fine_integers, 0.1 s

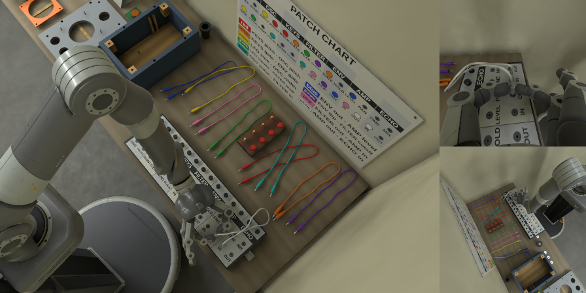R 364 -342 76, -22 -82 -53, -96 27 -2, 9, tips 0 -18 157, 30 95 176, 0 15 160, -30 95 176. Base. Camera 311 -425 1184, 23 22 -95, 66 -75 -2
36402,-34203,7595,13460,-17882,7618,909,0,-1778,15705,3034,9516,17584,0,1462,16005,-3034,9460,17628,0,0,0

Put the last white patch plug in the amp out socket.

36346,-34232,7771,13452,-17880,7620,1004,0,-1776,15683,3034,9545,17572,0,1538,15945,-3034,9496,17612,-20,0,4
